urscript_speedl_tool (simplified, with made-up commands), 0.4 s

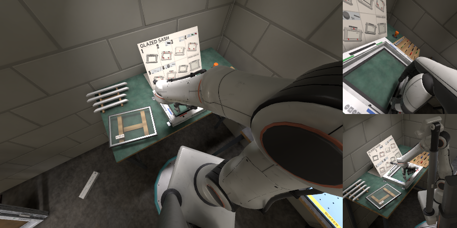R 77 638 404, 0 100 1, 83 0 56, 36, tips 21 27 177, 21 106 178, 9 62 105, -14 57 93, -31 55 84. Base. Camera 698, 0 87 49, 100 0 0

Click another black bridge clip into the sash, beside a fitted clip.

speedl(in_tool([-0.006, 0.029, 0.056, 0.01, 0.01, -0.07]), a=5)
rq_move(188)
set_thumb([0.000, 0.000, 0.000])
set_index([0.000, 0.000, 0.000])
set_middle([0.000, 0.000, 0.000])
set_ring([0.000, 0.000, 0.000])
set_little([0.000, 0.000, 0.000])
set_base([0.000, 0.000, 0.000])
